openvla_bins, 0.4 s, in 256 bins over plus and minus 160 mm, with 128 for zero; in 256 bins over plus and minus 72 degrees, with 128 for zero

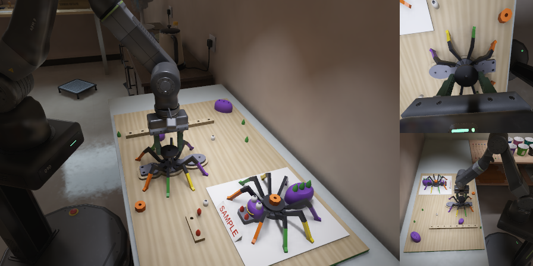R -95 48 803, -3 82 57, -95 16 -27, 56. Base. Camera 1399, 2 -82 -57

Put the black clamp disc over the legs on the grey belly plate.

128 138 141 129 126 127 107 128 128 128
